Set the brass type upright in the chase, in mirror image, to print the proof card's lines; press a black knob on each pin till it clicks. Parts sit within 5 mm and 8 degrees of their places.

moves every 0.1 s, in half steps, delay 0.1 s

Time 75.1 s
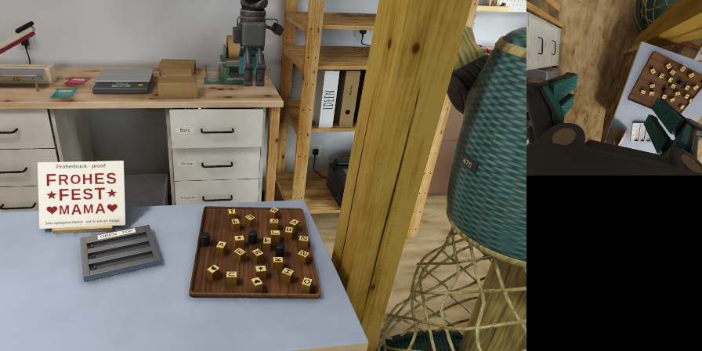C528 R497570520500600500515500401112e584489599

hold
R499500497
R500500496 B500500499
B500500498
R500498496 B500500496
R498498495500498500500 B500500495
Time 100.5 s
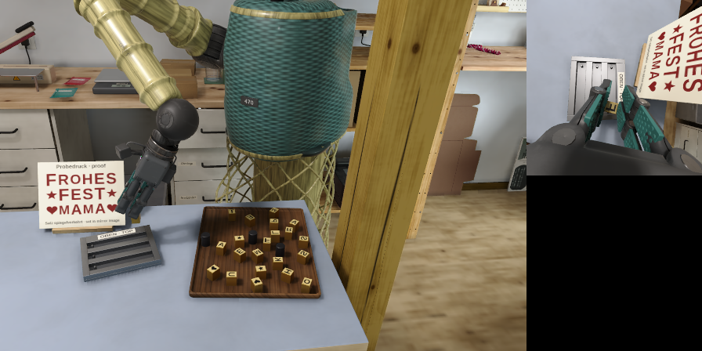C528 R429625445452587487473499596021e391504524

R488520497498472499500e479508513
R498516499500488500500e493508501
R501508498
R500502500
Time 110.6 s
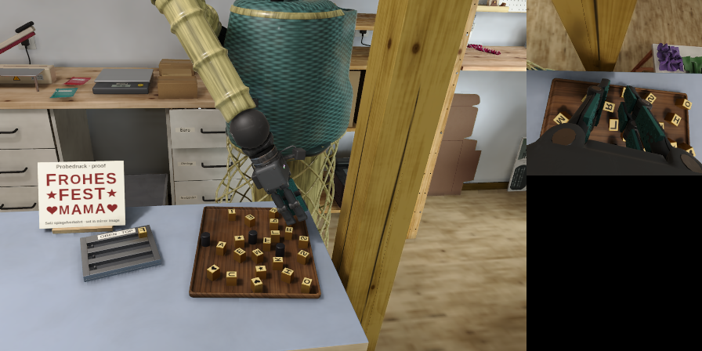C528 R526631455549587493486500401026e435491509

hold
hold
hold
R500512500500502500500
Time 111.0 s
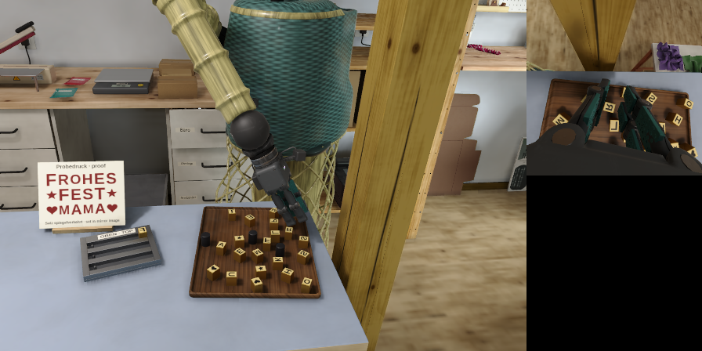C528 R526632455550587493485500401026e436491509

R501524498500504500500
R501530498
R499526497
R499522502
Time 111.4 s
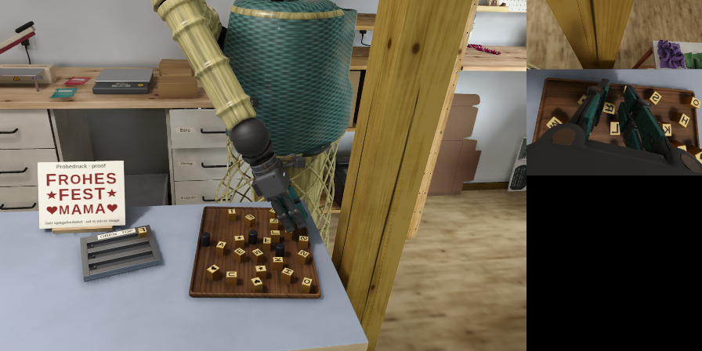C528 R526637454549587492484500401026e437495506

R501518503
hold
R500502500
R500500500500500500474
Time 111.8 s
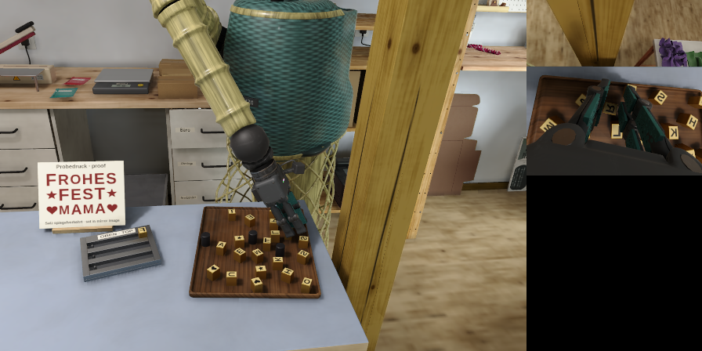C528 R526640455549587492484500401026e437497505

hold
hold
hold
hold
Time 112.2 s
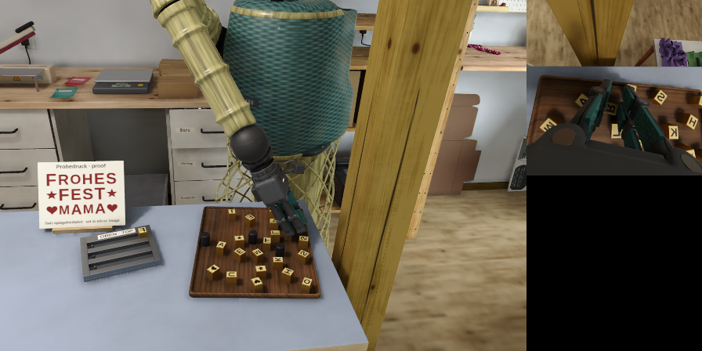C528 R526640455549587492484500401021e437497504

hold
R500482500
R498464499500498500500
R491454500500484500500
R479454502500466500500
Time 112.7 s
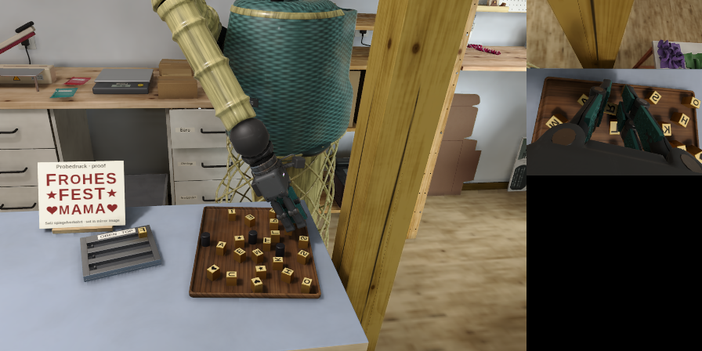C528 R526633455550587494489500401022e435493507

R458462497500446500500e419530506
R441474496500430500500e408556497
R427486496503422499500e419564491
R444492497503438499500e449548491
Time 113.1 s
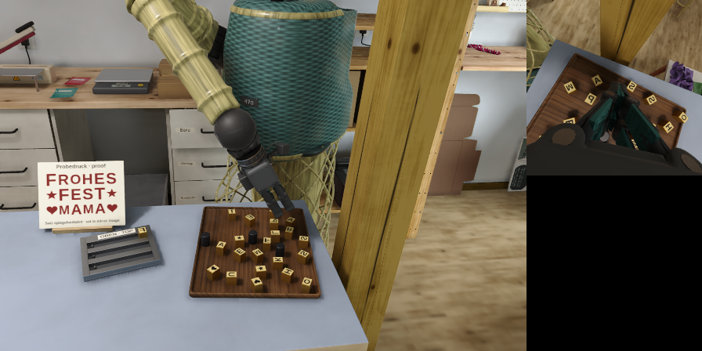C528 R514627454547587517536500407000e418502508

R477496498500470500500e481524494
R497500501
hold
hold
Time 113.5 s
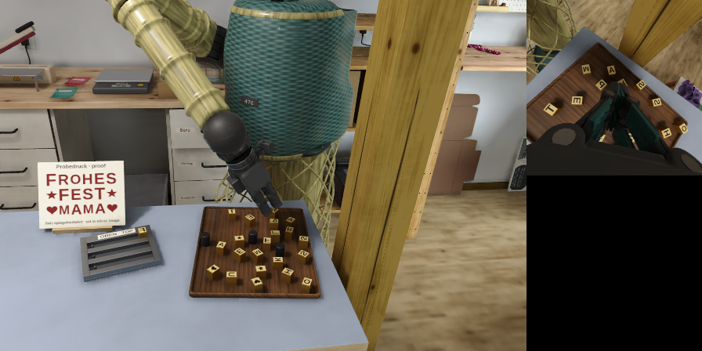C528 R511627454544587523548500412000e416505507

R500500500500500500530
hold
hold
hold
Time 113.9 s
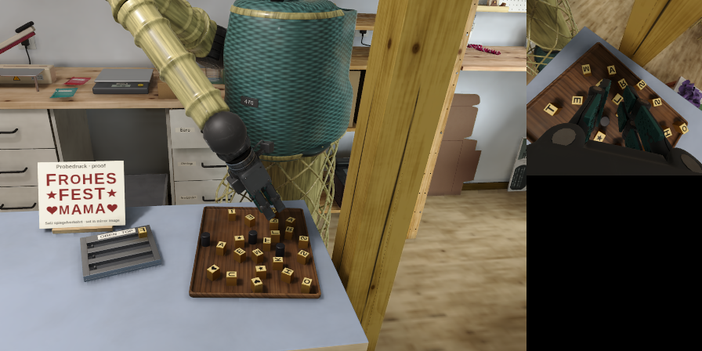C528 R511627454544587523548500412030e416505507

hold
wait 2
R511500500502514501500
R526502500502532501496
R540506502500548500500
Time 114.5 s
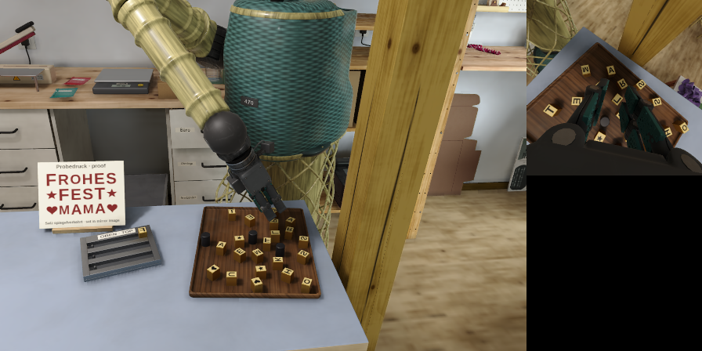C528 R512627454545587521541500409030e418502508

R547508503498560499500
R547510503500566500500
R545512502500564500500
R534516502500552500500
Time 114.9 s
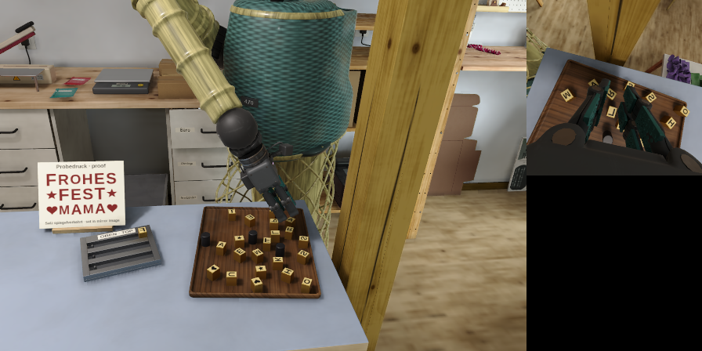C528 R522629455550587499498501400026e432492510

R522516501498538499500
R511510500498522499500
R502504501499510502500
hold
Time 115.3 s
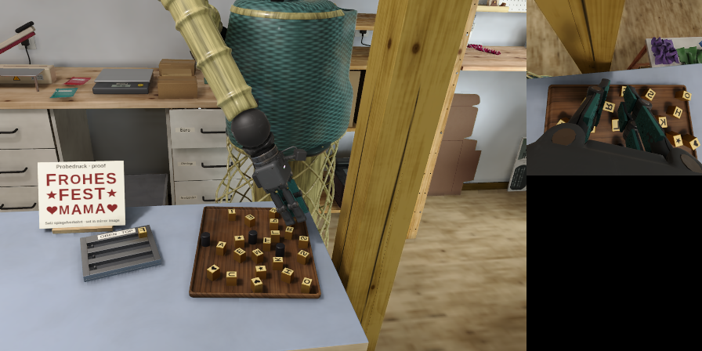C528 R526632455548586487473500404026e440488510

R502500501500500500500
hold
hold
hold
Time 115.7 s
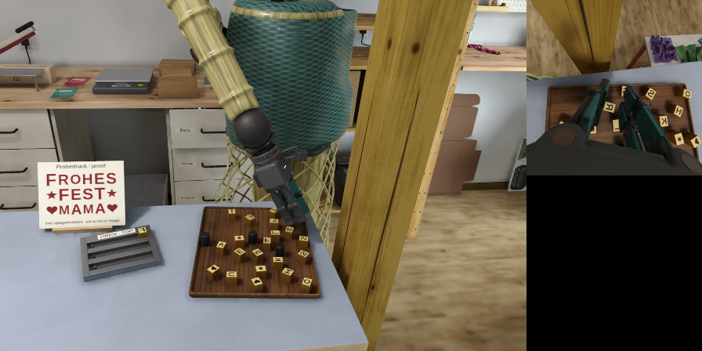C528 R526632455548587486473500404026e440488510

hold
R499512497
R497524497500502500500
R498528499
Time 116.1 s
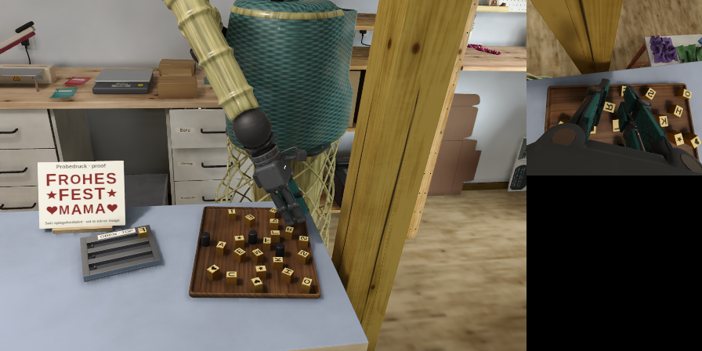C528 R526633455548587486473500404026e440490509

R500526500
R500522500
R500516500
R500510500
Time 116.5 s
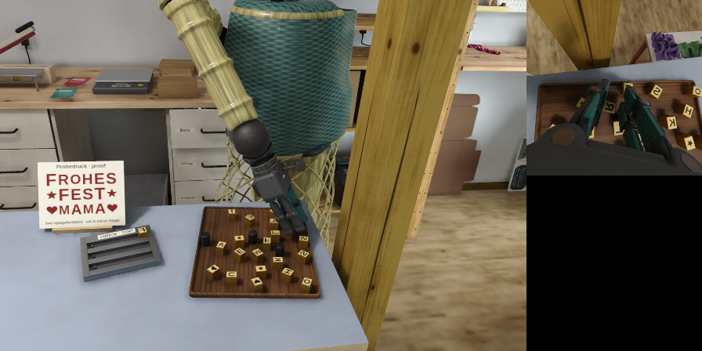C528 R526639454548587486472500404026e441493506

hold
hold
R499498502500500500474
hold
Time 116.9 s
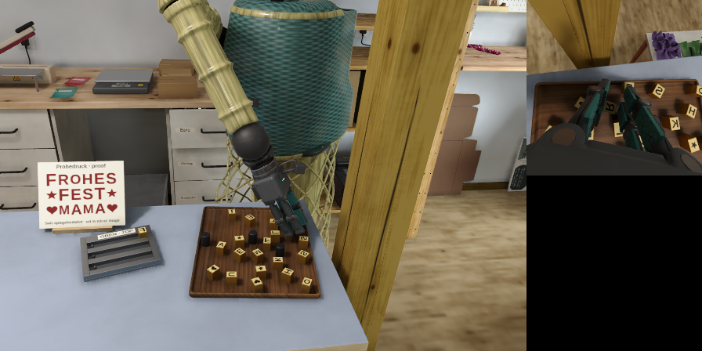C528 R526640454548587486472500404026e441494506

hold
hold
hold
hold
R502482501
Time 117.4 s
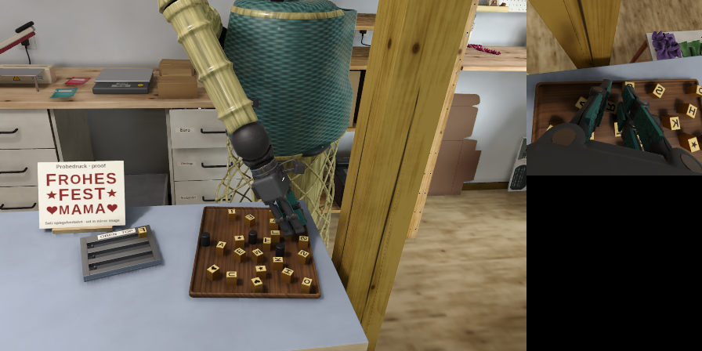C528 R526640455548587486472500404021e441494506

R500464500500498500500
R489454500500482500500e463486519
R476452500500462500500e431508513
R455462498500442500500
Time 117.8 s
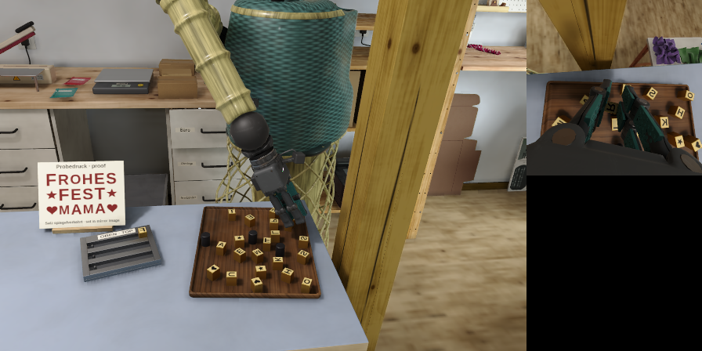C528 R524631455549587492486500401021e434491510

R441476496501426498500
R432484496501420498500
R428488495502418501500
R429490497502418501500e452562485
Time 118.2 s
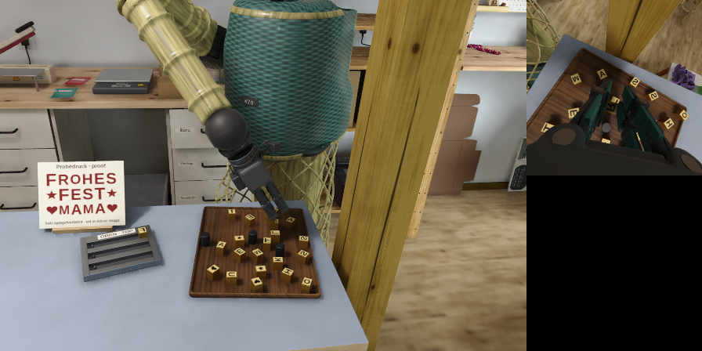C528 R509626454546587520541500409021e415503508

R429494497500418500500e466556483
R425496496500420500500e484546482
R428496495500420500500e497536481
R428498495499418502500e505528483
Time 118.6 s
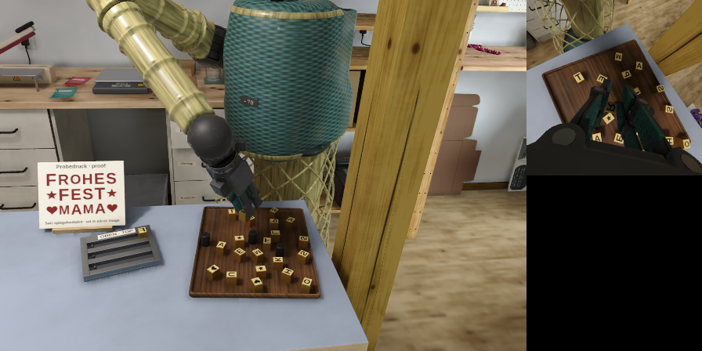C528 R493625453527586542585499448021e409513505

R428498495499418502500e511518485
R427498496501418503500e512514488
R425498496501418503500e510508491
R426500494499418502500e506500496
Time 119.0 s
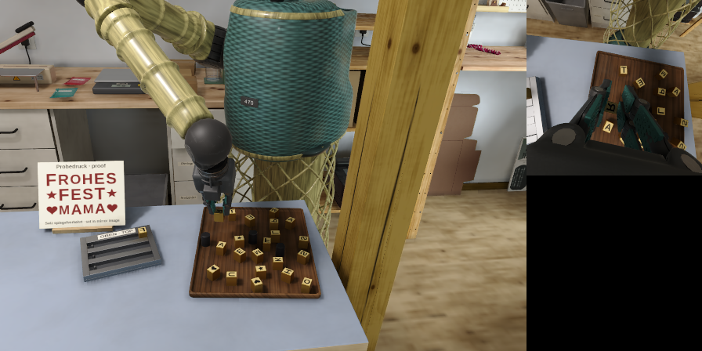C528 R477624452497587550600500506021e410516503

R426500494500418500500e502494501
R426500494500418500500e497490507
R427502492499418502500e490486513
R427502492499418502500e481484518
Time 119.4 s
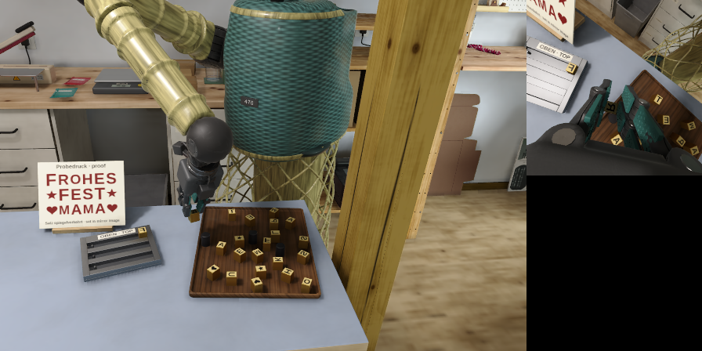C528 R461625451470587539579500562021e409515505

R427502492499418502500e472482525
R427504492500418500500e464480532
R427504492500418500500e457480538
R429504493500418500500e448482545
